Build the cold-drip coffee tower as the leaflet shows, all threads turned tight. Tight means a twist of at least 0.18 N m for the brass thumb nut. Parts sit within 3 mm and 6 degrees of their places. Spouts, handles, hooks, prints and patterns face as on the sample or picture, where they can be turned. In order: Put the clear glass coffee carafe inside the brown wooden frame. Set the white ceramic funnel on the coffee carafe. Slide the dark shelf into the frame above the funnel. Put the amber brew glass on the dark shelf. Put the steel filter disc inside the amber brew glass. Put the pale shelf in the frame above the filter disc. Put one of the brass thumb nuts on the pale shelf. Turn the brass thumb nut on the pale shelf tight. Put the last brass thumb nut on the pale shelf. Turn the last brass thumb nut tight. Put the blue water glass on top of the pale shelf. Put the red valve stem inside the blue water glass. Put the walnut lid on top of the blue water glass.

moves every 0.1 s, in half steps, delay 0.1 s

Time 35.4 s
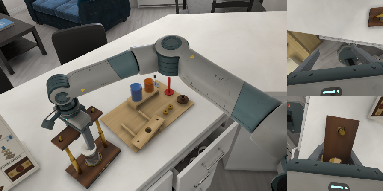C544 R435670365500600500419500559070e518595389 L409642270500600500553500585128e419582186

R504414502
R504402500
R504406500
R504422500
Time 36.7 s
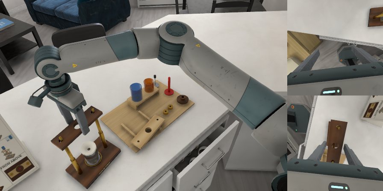C544 R436648365500600500419500559070e519584387 L409642271500600500553500585128e419582186

R504500500
hold
R504500502
hold
hold
R504498500500500500478
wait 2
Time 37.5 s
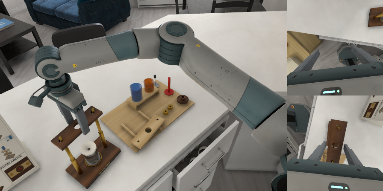C544 R436648365500600500419500559055e519585388 L409642271500600500553500585128e419582186

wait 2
R504496502500500500493
R504494504
hold
R504494502
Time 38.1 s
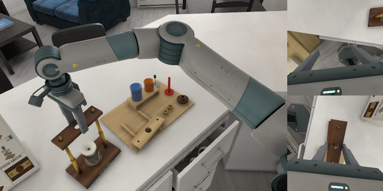C544 R436648366500600500419500559055e519585388 L408642271500600500553500585128e419582186

hold
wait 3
R504498502500502500500
R504502502
R504508502
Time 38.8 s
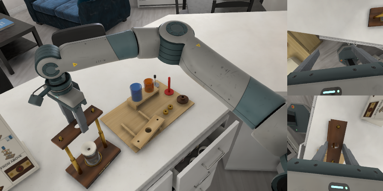C544 R436647366500600500419500559055e519584388 L408642271500600500553500585128e419582186

R504512500e492504496
R504514500
R504510500
hold
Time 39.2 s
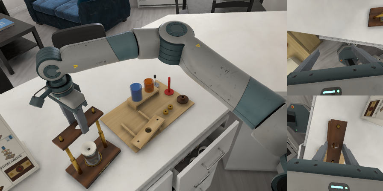C544 R436649366500600500419500559055e519585388 L408642271500600500553500585128e419582186

R502502500
hold
hold
hold
R504518500
